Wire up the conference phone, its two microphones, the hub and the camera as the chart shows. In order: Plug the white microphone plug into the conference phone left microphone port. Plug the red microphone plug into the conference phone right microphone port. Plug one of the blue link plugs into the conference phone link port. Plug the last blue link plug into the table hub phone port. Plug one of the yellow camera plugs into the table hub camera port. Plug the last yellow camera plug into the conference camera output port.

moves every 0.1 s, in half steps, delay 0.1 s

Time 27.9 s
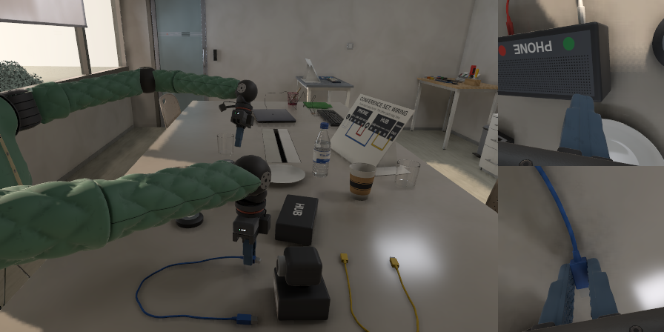C521 R501623417500600500527500596015e411550326 L489598558485591461531542585000e383544634

R496494608500494500500e549500580
R495494610501494498500 L497496495
R491490609501492498500
R486492605502492501500 L497496495
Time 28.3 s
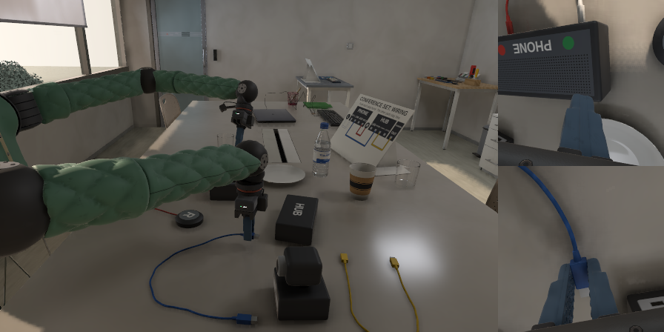C521 R500622440500600500523500597015e420549340 L490599557485591460531542585000e383544634

R482490606502494501500 L498498493
R477488608500494500500 L499498491
R470484604501492498500e534500583 L498498493
R459480598501492498500e526492574 L497498491
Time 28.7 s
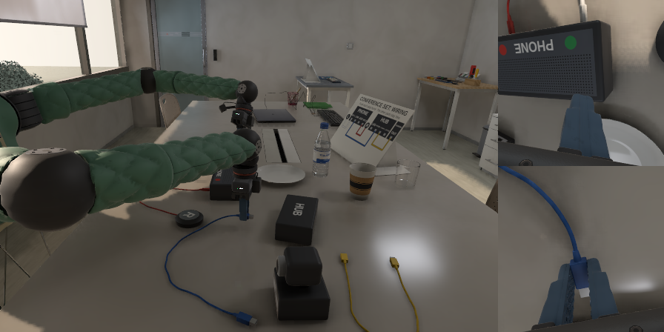C521 R497621463500600500518500598015e427549355 L490599556485591460531542585000e383544634

R448474592500492500500 L496500488
R437470589502492501500 L496500486
R432464585502494501500 L499500485
R428464577500494500500 L498502480
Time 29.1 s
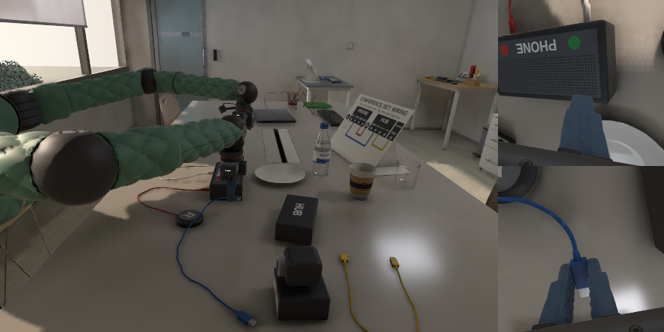C521 R486616482500600500512500599015e431545367 L490599554485591460531542585000e384544633

R422464575500494500500 L498506474
R423470573502494501500 L498508468e525506481
R422476577502494501500 L499512460e526502479
R425488579500494500500 L497514459
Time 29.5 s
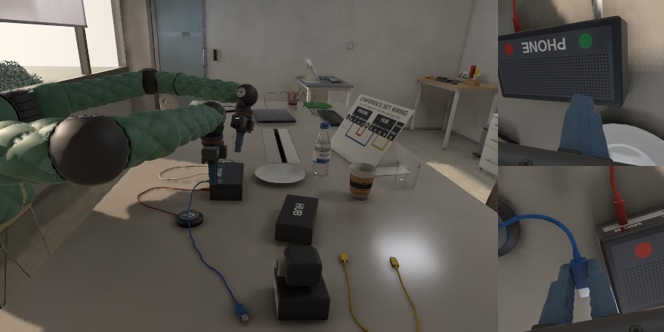C521 R470609498500600500508500600015e433541376 L490602549485591460531542585000e386545632

R431502582500494500500 L499520460
R444520587500494500500 L499528466
R458534589500494500500 L499534472
R474542586e510530592 L497534482
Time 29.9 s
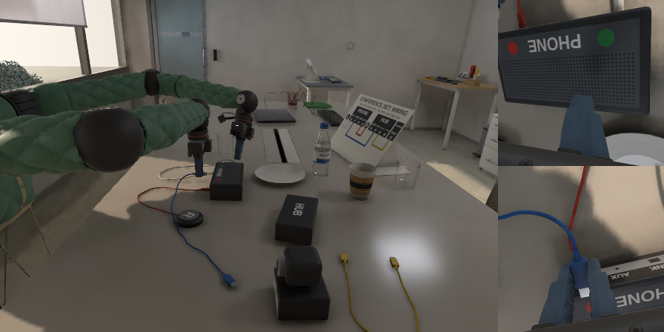C521 R457612516500600500503500600015e436541390 L490607542485591461531542585000e389545629

R487542578502496501500 L497528491
R496542568 L497520497
R504538558 L499514497
R515526539 L499512497
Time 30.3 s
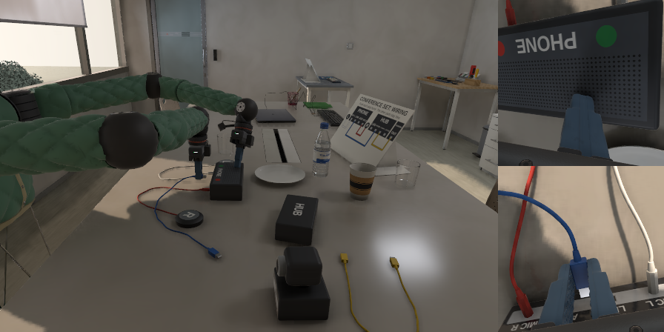C521 R455621533500600500501500600015e437546407 L490613540485591460531542585000e390548628

R521512520501498498500 L499514497
R515504507 L499516497e509508492
hold
hold
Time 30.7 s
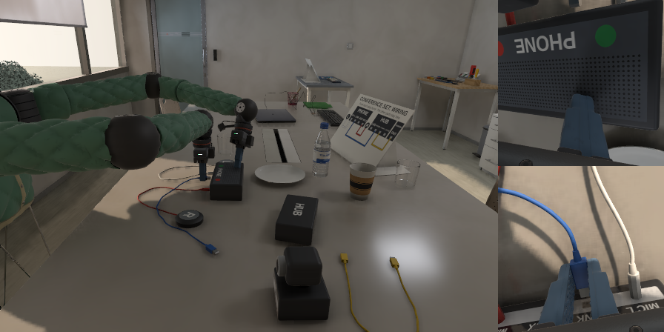C521 R458624537500600500500500600015e437549413 L490614540486591460531542585000e391548628

hold
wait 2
R501496498
hold
hold
